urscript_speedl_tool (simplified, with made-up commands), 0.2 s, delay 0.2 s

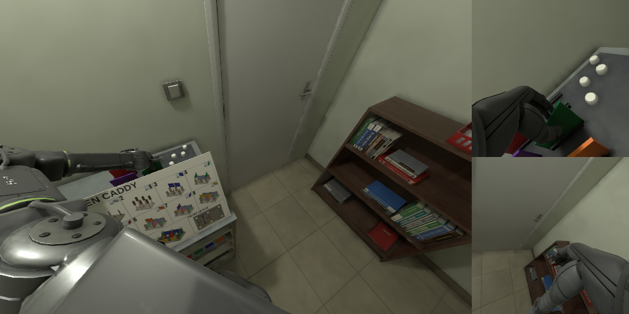R 428 114 254, 0 100 0, 39 0 92, 81, tips 13 -10 103, 18 89 104, 3 90 105, -11 90 102, -24 88 86. L -404 604 473, -5 99 9, 46 10 -88, 20, tips 12 -23 104, 18 -56 105, 3 -55 105, -10 -56 102, -23 -58 92. Base. Head 23 49. Camera 677, 0 75 66, 100 0 0

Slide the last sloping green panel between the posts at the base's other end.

right: speedl(in_tool([0.000, 0.000, 0.000, 0.00, 0.00, 0.00]), a=5)
right: rq_move(0)
right: set_thumb([0.000, 0.000, 0.000])
right: set_index([0.000, 0.000, 0.000])
right: set_middle([0.000, 0.000, 0.000])
right: set_ring([0.000, 0.000, 0.000])
right: set_little([0.000, 0.000, 0.000])
left: speedl(in_tool([0.001, 0.002, 0.001, 0.00, 0.00, 0.00]), a=5)
left: rq_move(192)
left: set_thumb([0.000, 0.000, 0.000])
left: set_index([0.000, 0.000, 0.000])
left: set_middle([0.000, 0.000, 0.000])
left: set_ring([0.000, 0.000, 0.000])
left: set_little([0.000, 0.000, 0.000])
set_base([0.000, 0.000, 0.00])
set_head([0.00, 0.00])
